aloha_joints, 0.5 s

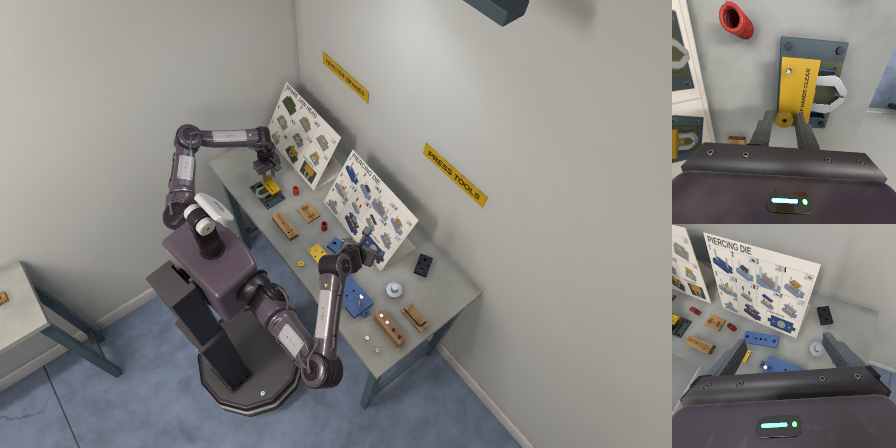R joints 42 109 -4 132 -66 20 -58, 437 -311 1208, 65 20 -73, 29 -96 0, 110. L joints 113 46 -131 84 -68 18 -154, 537 337 917, 0 0 -100, -99 17 0, 32. Torso joints 721. Base. Camera -188 -745 2591, 38 35 -85, 69 -72 1
[1.972, 0.807, -2.282, 1.473, -1.183, 0.308, -2.681, 0.29, 0.731, 1.901, -0.066, 2.299, -1.156, 0.350, -1.004, 1.00, 0.721, 0.000, 0.000, 0.000]

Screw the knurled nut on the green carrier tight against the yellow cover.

[1.859, 0.851, -2.103, 1.438, -1.285, 0.228, -1.741, 0.29, 0.732, 1.901, -0.066, 2.299, -1.156, 0.350, -1.004, 1.00, 0.721, 0.000, 0.000, 0.000]
